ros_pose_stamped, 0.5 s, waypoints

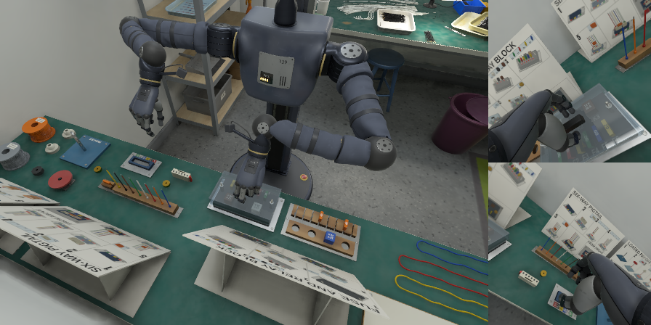R 453 -292 211, 0 0 -100, 100 0 0, 21, tips 15 22 124, 15 72 125, 7 43 74, -10 40 66, -21 39 59. L 505 35 92, 3 -3 -100, -100 1 -3, 34, tips 15 -22 124, 24 -71 126, 6 -71 125, -10 -41 65, -22 -39 58. Base. Camera 905 204 796, -57 -24 -79, -37 93 -2
right_pose: {position: {x: 0.4531, y: -0.2923, z: 0.2114}, orientation: {x: 0.707, y: 0.707, z: 0.002, w: 0.001}}
right_gripper: {position: 0.0208}
right_thumb: {thumb_x: 0.0151, thumb_y: 0.0218, thumb_z: 0.1242}
right_index: {index_x: 0.0148, index_y: 0.0722, index_z: 0.1254}
right_middle: {middle_x: 0.0066, middle_y: 0.0431, middle_z: 0.0740}
right_ring: {ring_x: -0.0099, ring_y: 0.0401, ring_z: 0.0662}
right_little: {little_x: -0.0212, little_y: 0.0393, little_z: 0.0594}
left_pose: {position: {x: 0.5047, y: 0.0347, z: 0.0923}, orientation: {x: 0.705, y: -0.709, z: 0.020, w: 0.002}}
left_gripper: {position: 0.0345}
left_thumb: {thumb_x: 0.0147, thumb_y: -0.0218, thumb_z: 0.1243}
left_index: {index_x: 0.0239, index_y: -0.0711, index_z: 0.1256}
left_middle: {middle_x: 0.0061, middle_y: -0.0715, middle_z: 0.1251}
left_ring: {ring_x: -0.0101, ring_y: -0.0407, ring_z: 0.0648}
left_little: {little_x: -0.0218, little_y: -0.0395, little_z: 0.0580}
base: {forward: 0.0000, left: 0.0000, turn_left: 0.000}

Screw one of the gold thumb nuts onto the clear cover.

right_pose: {position: {x: 0.4528, y: -0.2920, z: 0.2109}, orientation: {x: 0.707, y: 0.707, z: 0.000, w: 0.000}}
right_gripper: {position: 0.0847}
right_thumb: {thumb_x: 0.0149, thumb_y: -0.0109, thumb_z: 0.1234}
right_index: {index_x: 0.0208, index_y: 0.1024, index_z: 0.1257}
right_middle: {middle_x: 0.0051, middle_y: 0.0946, middle_z: 0.1263}
right_ring: {ring_x: -0.0100, ring_y: 0.0410, ring_z: 0.0652}
right_little: {little_x: -0.0209, little_y: 0.0394, little_z: 0.0591}
left_pose: {position: {x: 0.5050, y: 0.0342, z: 0.0921}, orientation: {x: 0.705, y: -0.709, z: 0.020, w: 0.002}}
left_gripper: {position: 0.0350}
left_thumb: {thumb_x: 0.0145, thumb_y: -0.0214, thumb_z: 0.1245}
left_index: {index_x: 0.0238, index_y: -0.0712, index_z: 0.1258}
left_middle: {middle_x: 0.0061, middle_y: -0.0715, middle_z: 0.1250}
left_ring: {ring_x: -0.0101, ring_y: -0.0407, ring_z: 0.0654}
left_little: {little_x: -0.0215, little_y: -0.0395, little_z: 0.0583}
base: {forward: 0.0006, left: 0.0001, turn_left: 0.000}
